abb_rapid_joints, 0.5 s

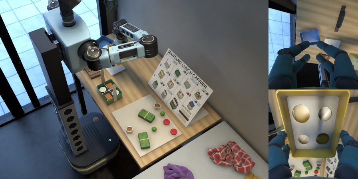R joints 97 25 -105 119 -91 73 -87, 344 -16 1050, 1 7 -100, 100 1 1, 112, tips 19 -66 130, 19 66 130, -19 66 130, -19 -66 130. L joints 102 65 -96 105 -84 93 -41, 464 304 1146, 0 0 -100, 17 -99 0, 15, tips 19 15 131, 19 -15 131, -19 -15 131, -19 15 131. Torso joints 831. Base. Camera -304 -1175 2312, 34 53 -78, 84 -54 0
T_ROB_R: MoveAbsJ [96.9,25.2,-105.2,119.5,-91.4,72.5,-86.7], vmax, fine, tool0;
T_ROB_R: g_MoveTo 111.7;
T_ROB_R: Set_thumb [18.6,-65.8,130.2];
T_ROB_R: Set_index [18.6,66.2,130.3];
T_ROB_R: Set_middle [-18.6,66.1,130.3];
T_ROB_R: Set_ring [-18.6,-66.2,130.3];
T_ROB_L: MoveAbsJ [102.0,65.5,-95.9,104.7,-84.0,93.3,-41.2], vmax, fine, tool0;
T_ROB_L: g_MoveTo 14.6;
T_ROB_L: Set_thumb [18.6,15.3,130.8];
T_ROB_L: Set_index [18.6,-15.5,131.2];
T_ROB_L: Set_middle [-18.6,-15.2,131.5];
T_ROB_L: Set_ring [-18.6,15.0,130.9];
Set_torso [831.3];
Set_base [0.0,0.0,0.0];

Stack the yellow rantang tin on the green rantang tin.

T_ROB_R: MoveAbsJ [99.5,24.1,-100.9,124.5,-87.4,75.0,-81.1], vmax, fine, tool0;
T_ROB_R: g_MoveTo 100.3;
T_ROB_R: Set_thumb [18.6,-43.7,134.4];
T_ROB_R: Set_index [18.6,31.2,135.3];
T_ROB_R: Set_middle [-18.6,30.1,135.4];
T_ROB_R: Set_ring [-18.6,-32.1,135.4];
T_ROB_L: MoveAbsJ [102.0,65.4,-95.9,104.7,-84.1,93.3,-41.2], vmax, fine, tool0;
T_ROB_L: g_MoveTo 14.7;
T_ROB_L: Set_thumb [18.5,15.9,130.9];
T_ROB_L: Set_index [18.6,-15.4,131.3];
T_ROB_L: Set_middle [-18.6,-15.1,131.5];
T_ROB_L: Set_ring [-18.6,15.1,130.9];
Set_base [-0.2,-0.1,0.0];
